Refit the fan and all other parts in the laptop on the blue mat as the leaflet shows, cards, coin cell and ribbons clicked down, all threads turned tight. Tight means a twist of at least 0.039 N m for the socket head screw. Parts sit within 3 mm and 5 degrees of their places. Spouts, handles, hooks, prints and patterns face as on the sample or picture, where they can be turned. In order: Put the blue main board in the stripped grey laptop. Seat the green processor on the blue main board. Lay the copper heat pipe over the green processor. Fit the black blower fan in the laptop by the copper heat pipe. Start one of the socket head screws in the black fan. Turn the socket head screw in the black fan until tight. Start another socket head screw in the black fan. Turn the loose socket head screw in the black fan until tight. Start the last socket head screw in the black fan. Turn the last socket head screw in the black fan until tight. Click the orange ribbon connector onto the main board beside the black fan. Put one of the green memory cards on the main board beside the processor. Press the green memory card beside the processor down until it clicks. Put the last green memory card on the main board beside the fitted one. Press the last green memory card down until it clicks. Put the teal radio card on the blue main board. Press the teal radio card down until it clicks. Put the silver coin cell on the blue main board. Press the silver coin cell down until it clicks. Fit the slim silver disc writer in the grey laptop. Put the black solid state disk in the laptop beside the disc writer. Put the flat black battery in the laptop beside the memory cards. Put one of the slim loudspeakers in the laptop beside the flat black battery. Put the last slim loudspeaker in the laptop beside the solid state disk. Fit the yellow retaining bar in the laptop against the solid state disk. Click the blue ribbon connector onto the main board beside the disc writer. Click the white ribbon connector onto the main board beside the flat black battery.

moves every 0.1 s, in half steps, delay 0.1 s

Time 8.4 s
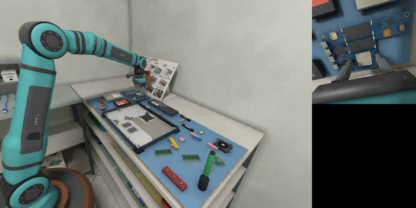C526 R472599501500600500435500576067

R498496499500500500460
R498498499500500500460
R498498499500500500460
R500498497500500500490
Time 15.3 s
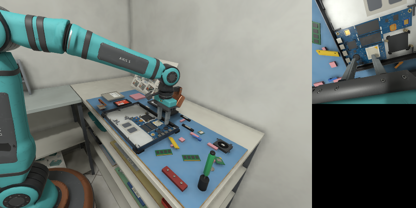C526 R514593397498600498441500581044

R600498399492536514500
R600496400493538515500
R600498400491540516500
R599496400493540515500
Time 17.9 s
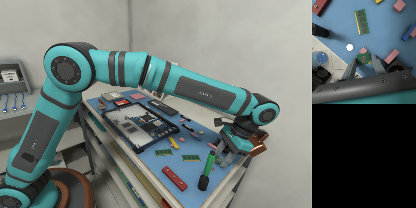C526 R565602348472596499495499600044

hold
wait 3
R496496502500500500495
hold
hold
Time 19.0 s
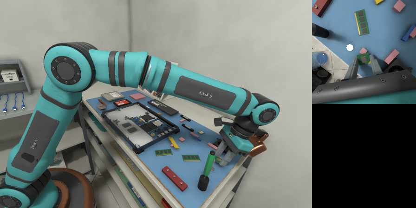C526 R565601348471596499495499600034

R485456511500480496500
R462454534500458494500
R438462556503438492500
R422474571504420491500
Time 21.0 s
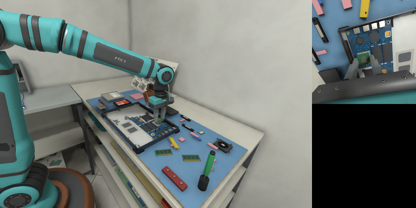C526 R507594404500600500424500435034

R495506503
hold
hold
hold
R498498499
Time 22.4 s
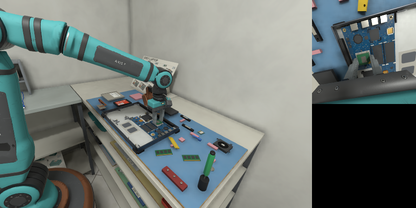C526 R507598404500600500423500436034

R497500500500500500510
R497498500500500500505
hold
R500498500
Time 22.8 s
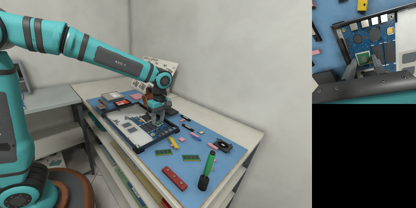C526 R507599405500600500423500436039

hold
hold
hold
R498486499
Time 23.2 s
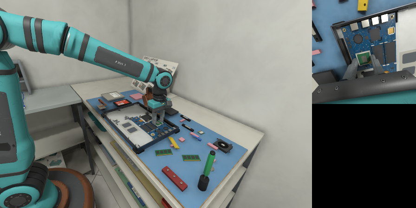C526 R507599405500600500423500436039

R494474501
R481464507500506500500
R460464516500516500536
R429472533500532500500
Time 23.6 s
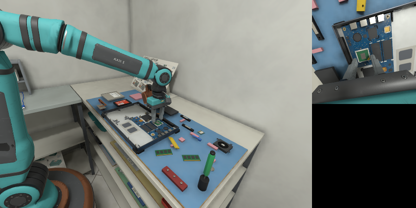C526 R505595405500600500422500438039

R400482545500546500500
R381492555500560500500
R371496558500572500500
R369498561500580500500
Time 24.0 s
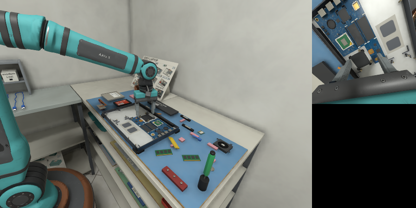C526 R487592414500600499406500465075

R368498559502584501500
R369498559502586500500
R369498560502588500500
R368498561502584500500
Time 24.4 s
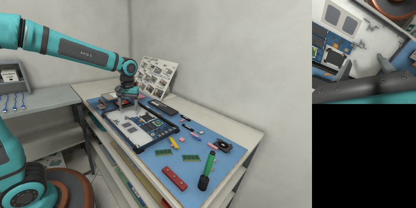C526 R462592425500600499402501519075

R367498559502580501500
R370498558501570502500
R375500555501560502500
R393502548501544502500
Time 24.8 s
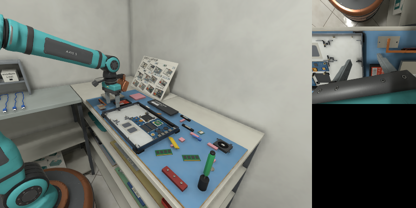C526 R438592436501600499423501564075

R416504539501528501500
R445504525501514501500
R466506515
R482506506
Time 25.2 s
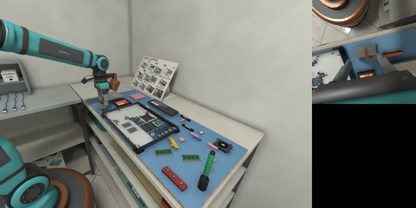C526 R424593443501600499435501576075

R490504502
hold
hold
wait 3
R500498497
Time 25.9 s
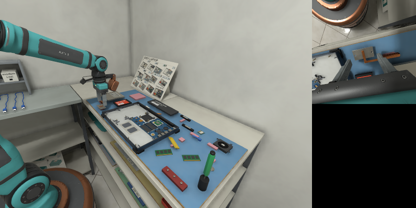C526 R422594444500600500435500576075

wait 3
R498512499
R500524500
R500528500
R500520500
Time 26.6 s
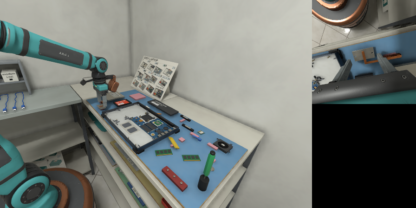C526 R422596444500600500435500576075

R498512499
R498508499
hold
hold
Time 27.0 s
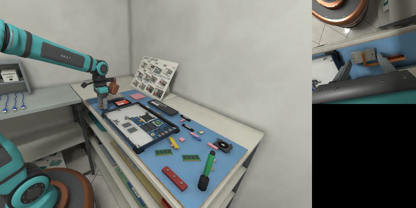C526 R422599444500600500435500576075

hold
R498498499500500500460
R498498499500500500460
R500498497500500500460
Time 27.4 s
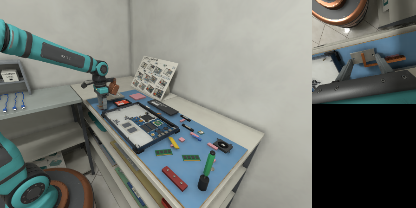C526 R422600444500600500435500576065

R500498497500500500490
R498498499500500500490
R498498499500500500490
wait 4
R498490499
R500480497
R508466494
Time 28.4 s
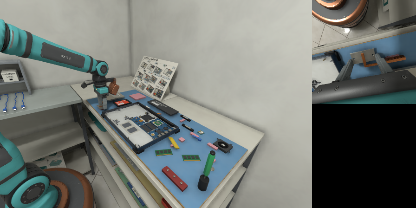C526 R422600444500600500435500576065

R523458488
R557460473
R590470458
R617484445
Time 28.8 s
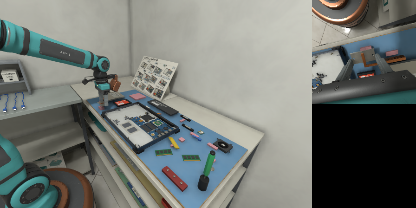C526 R427593442500600500435500576065

R630492442
R635496439
R635498439500500497500
R637498437
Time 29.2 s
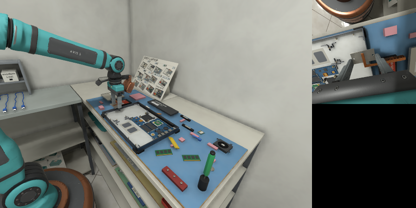C526 R450591432499600500436499576065

R637500437
R637498437
R635498439
R635500439
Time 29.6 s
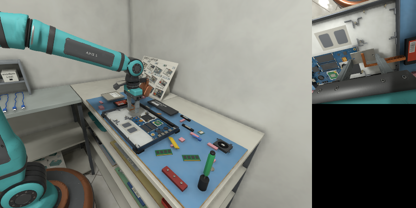C526 R476591420499600501436499576065

R631500440
R613502449
R590504458
R560508472
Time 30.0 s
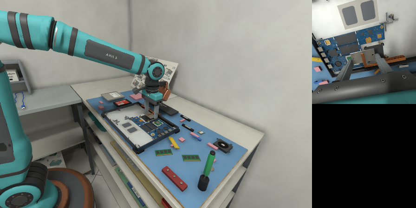C526 R502591409499600500436499577065

R535510483
R516506493
R505504497
hold
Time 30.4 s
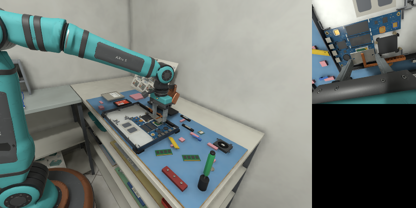C526 R508593406500600500436500576065

hold
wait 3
R499498502
hold
hold
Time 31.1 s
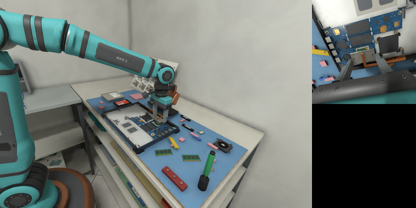C526 R509594406500600500436500576065

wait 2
R497502500
R497506500
R497510500
R500510500
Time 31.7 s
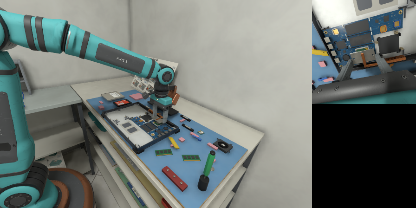C526 R509595406500600500436500576065

R500510500
R498510499
R497508500
R497508500
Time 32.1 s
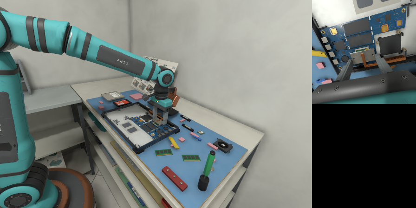C526 R509597406500600500436500576065

R497506500
R498506499
hold
R498500499501500498510
